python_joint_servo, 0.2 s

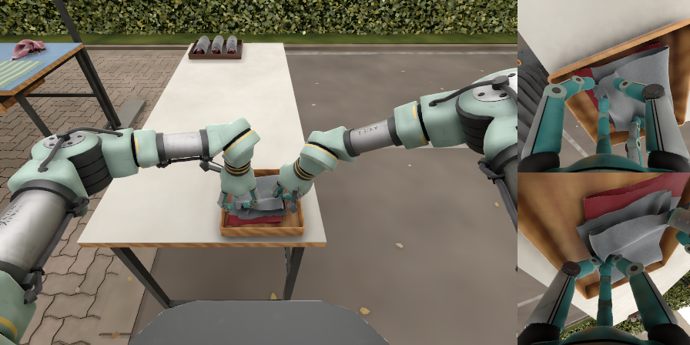R joints 100 21 -131 94 -104 35 -162, 572 -63 866, 26 31 -91, 59 70 41, 0, tips 0 -8 148, 7 5 149, -4 6 148. L joints 81 18 -93 90 -138 103 52, 532 58 881, 11 6 -99, 98 17 12, 33, tips 0 24 147, 21 -12 146, -21 -12 147. Torso joints 385. Base. Head 0 45. Camera 109 0 1422, 70 0 -71, 0 -100 0
right.servo_j([1.744, 0.372, -2.285, 1.638, -1.815, 0.607, -2.830])
right.gripper.move(0.000)
right.move_thumb(0.000, -0.008, 0.148)
right.move_index(0.007, 0.005, 0.149)
right.move_middle(-0.004, 0.006, 0.148)
left.servo_j([1.412, 0.313, -1.625, 1.576, -2.412, 1.803, 0.901])
left.gripper.move(0.033)
left.move_thumb(0.000, 0.024, 0.147)
left.move_index(0.021, -0.012, 0.146)
left.move_middle(-0.021, -0.012, 0.147)
torso.move(0.385)
base.move(0.000, 0.000, 0.000)
head.move(0.002, 0.784)

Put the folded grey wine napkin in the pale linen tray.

right.gripper.move(0.013)
right.move_thumb(0.000, 0.010, 0.139)
right.move_index(-0.014, -0.008, 0.134)
right.move_middle(0.015, -0.008, 0.134)
left.servo_j([1.414, 0.324, -1.625, 1.605, -2.407, 1.813, 0.912])
left.move_thumb(0.000, 0.025, 0.147)
left.move_index(0.022, -0.012, 0.146)
left.move_middle(-0.022, -0.013, 0.147)
head.move(0.003, 0.784)
